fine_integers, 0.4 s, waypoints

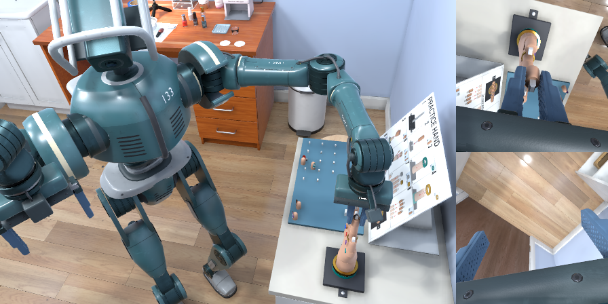R 306 -282 490, 0 0 -100, 0 100 0, 110. L 556 259 291, -1 0 -100, -79 -61 1, 16. Base. Camera 837 -217 1036, -61 36 -70, 59 80 -10
30630,-28235,48992,19,31403,0,11000,55594,25881,29144,28174,-13869,-150,1632,0,0,0

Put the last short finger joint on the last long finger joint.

30629,-28206,49000,19,31409,10,11000,56451,25544,26788,28304,-13627,43,1042,-2,1,-2
